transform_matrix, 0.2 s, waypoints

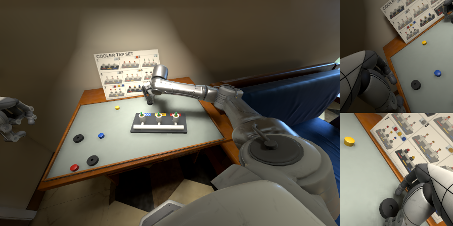R 719 -216 43, 0 0 -100, 97 26 0, 33, tips 13 17 134, 16 85 136, 7 47 81, -11 43 71. L 527 237 226, 0 0 -100, -97 26 0, 15, tips 16 -28 122, 18 -73 123, 7 -47 80, -11 -44 71. Base. Camera 127 -40 507, 62 -35 -70, -49 -87 0
right matrix: -0.256 0.967 -0.002 0.719 0.967 0.256 -0.002 -0.216 -0.001 -0.002 -1.000 0.043; gripper: 0.033; thumb: 0.013 0.017 0.134; index: 0.016 0.085 0.136; middle: 0.007 0.047 0.081; ring: -0.011 0.043 0.071
left matrix: -0.260 -0.966 -0.002 0.527 -0.966 0.260 0.001 0.237 0.000 0.002 -1.000 0.226; gripper: 0.015; thumb: 0.016 -0.028 0.122; index: 0.018 -0.073 0.123; middle: 0.007 -0.047 0.080; ring: -0.011 -0.044 0.071
base: 0.000 0.000 0.000

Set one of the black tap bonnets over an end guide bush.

right matrix: -0.256 0.967 -0.001 0.718 0.967 0.256 -0.001 -0.216 -0.001 -0.002 -1.000 0.040; thumb: 0.013 0.016 0.134; ring: -0.011 0.044 0.071
left gripper: 0.016; index: 0.017 -0.072 0.123; middle: 0.006 -0.047 0.080
